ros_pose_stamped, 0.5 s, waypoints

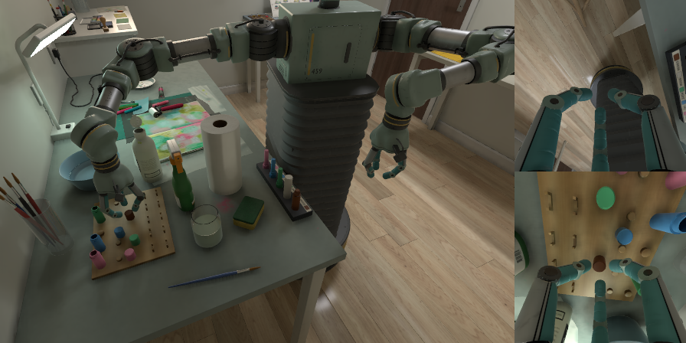R 361 -661 53, 0 0 -100, -15 -99 0, 31, tips 0 -24 147, 20 12 146, -20 12 146. L 428 43 138, -1 0 -100, 24 -97 0, 28, tips 0 22 147, 19 -11 147, -19 -11 146. Base. Camera 970 -395 648, -75 14 -64, 18 98 0
right_pose: {position: {x: 0.3615, y: -0.6611, z: 0.0530}, orientation: {x: 0.997, y: -0.076, z: -0.002, w: 0.001}}
right_gripper: {position: 0.0312}
right_thumb: {thumb_x: 0.0000, thumb_y: -0.0237, thumb_z: 0.1467}
right_index: {index_x: 0.0205, index_y: 0.0119, index_z: 0.1463}
right_middle: {middle_x: -0.0203, middle_y: 0.0117, middle_z: 0.1463}
left_pose: {position: {x: 0.4277, y: 0.0431, z: 0.1375}, orientation: {x: -0.993, y: -0.121, z: 0.003, w: 0.002}}
left_gripper: {position: 0.0277}
left_thumb: {thumb_x: 0.0000, thumb_y: 0.0218, thumb_z: 0.1470}
left_index: {index_x: 0.0194, index_y: -0.0110, index_z: 0.1468}
left_middle: {middle_x: -0.0185, middle_y: -0.0107, middle_z: 0.1464}
base: {forward: 0.0000, left: 0.0000, turn_left: 0.000}

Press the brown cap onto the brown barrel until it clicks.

right_pose: {position: {x: 0.3616, y: -0.6597, z: 0.0472}, orientation: {x: 0.997, y: -0.076, z: -0.002, w: 0.001}}
right_gripper: {position: 0.0318}
right_thumb: {thumb_x: 0.0000, thumb_y: -0.0242, thumb_z: 0.1467}
right_index: {index_x: 0.0207, index_y: 0.0121, index_z: 0.1464}
right_middle: {middle_x: -0.0207, middle_y: 0.0119, middle_z: 0.1463}
left_pose: {position: {x: 0.4277, y: 0.0429, z: 0.1375}, orientation: {x: -0.993, y: -0.121, z: 0.003, w: 0.002}}
left_gripper: {position: 0.0279}
left_index: {index_x: 0.0202, index_y: -0.0108, index_z: 0.1461}
left_middle: {middle_x: -0.0186, middle_y: -0.0108, middle_z: 0.1463}
base: {forward: 0.0002, left: 0.0001, turn_left: 0.000}
